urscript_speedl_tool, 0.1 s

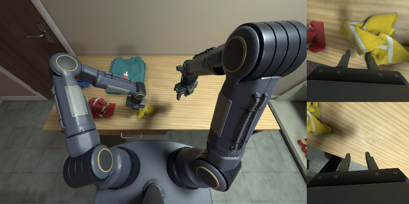R 165 610 384, 0 100 0, 88 0 48, 42. L -128 740 366, -25 97 -1, 97 25 0, 42. Base. Head 0 60. Camera 1591, 0 87 49, 100 0 0

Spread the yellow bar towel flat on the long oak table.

speedl(in_tool([0.000, 0.000, 0.000, 0.00, 0.00, 0.00]), a=5) # right
rq_move(158) # right
speedl(in_tool([0.001, -0.003, 0.043, 0.00, 0.00, 0.00]), a=5) # left
rq_move(157) # left
set_base([0.000, 0.000, 0.00])
set_head([0.00, 0.00])
